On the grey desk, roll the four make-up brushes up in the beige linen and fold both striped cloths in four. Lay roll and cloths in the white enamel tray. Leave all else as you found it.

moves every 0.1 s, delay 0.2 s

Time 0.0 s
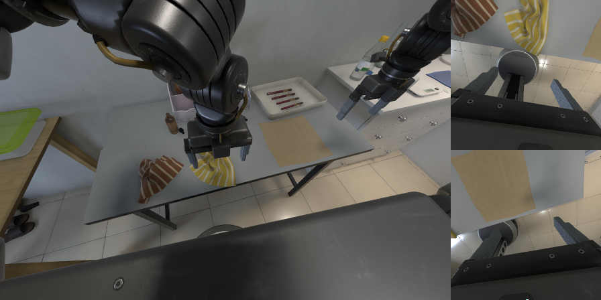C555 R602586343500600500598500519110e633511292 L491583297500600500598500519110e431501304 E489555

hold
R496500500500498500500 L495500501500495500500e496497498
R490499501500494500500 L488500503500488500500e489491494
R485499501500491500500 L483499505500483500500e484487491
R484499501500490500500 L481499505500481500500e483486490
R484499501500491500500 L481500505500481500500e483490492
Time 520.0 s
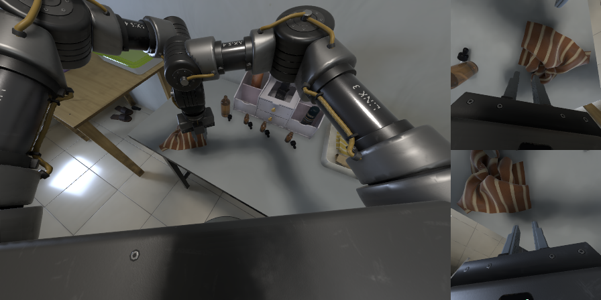C558 R471617336499600505595500532026e530536332 L460617366502600495405500468026e425523322 E495558

hold
hold
R500508505499499501500e500500500 L499499502
R499518511498498501500e499502500 L498499505
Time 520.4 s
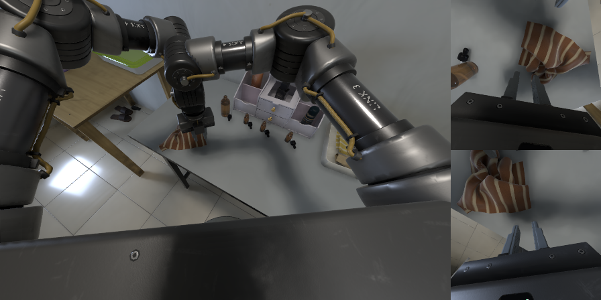C558 R471618336499600505595500532026e530536331 L460618366502600495405500468026e426523321 E495558

R499523515498498501500e499503500 L498500507
R499521513498498502500e500507501 L498500506
R500518511498498502500 L498500505
R500517509497498502500 L499499504
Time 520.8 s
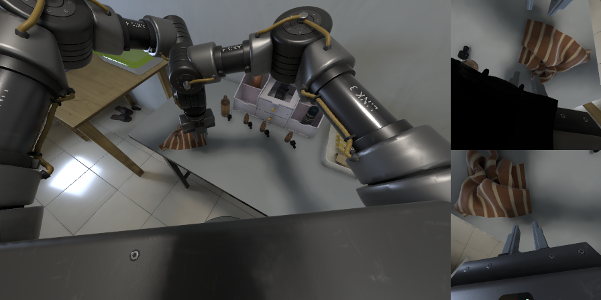C558 R470623339498600503594501534026e529536331 L460617368502600495405500468026e426523321 E495558

R499516507497498502500 L499500503e500505501
R499514504498498501500 L499500503e499508502
R499511502499499501500 L498500503
R500510500
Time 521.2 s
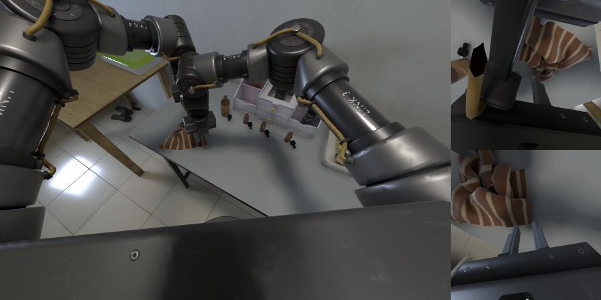C558 R470631343495600499593505536026e530541332 L459617369502600495405500468026e427524322 E495558

R501509500 L500500501
R501508500 L501500501
R500507500 L500501502
R499507499
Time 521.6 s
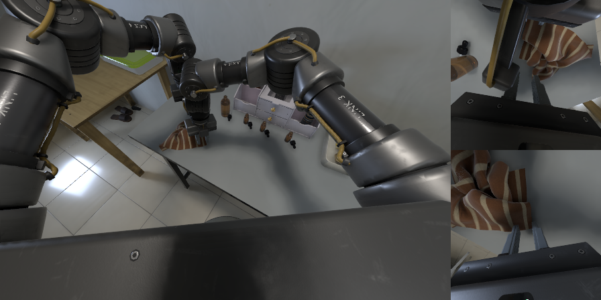C558 R470635344494600498593506537026e530545333 L459617370502600495405500468026e427526322 E495558

R499505499
R500504500 L500500500
hold
hold
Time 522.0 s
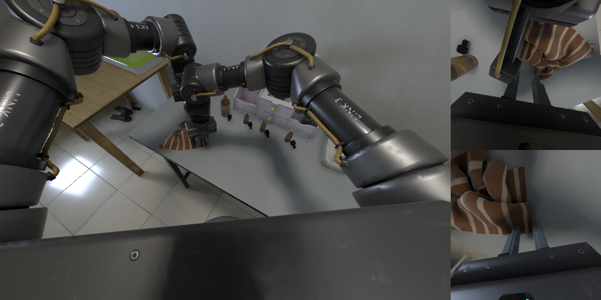C558 R470638344494600498593506537026e529547332 L459618371502600495405500468026e428526322 E495558

hold
R500502500500500500496
hold
hold
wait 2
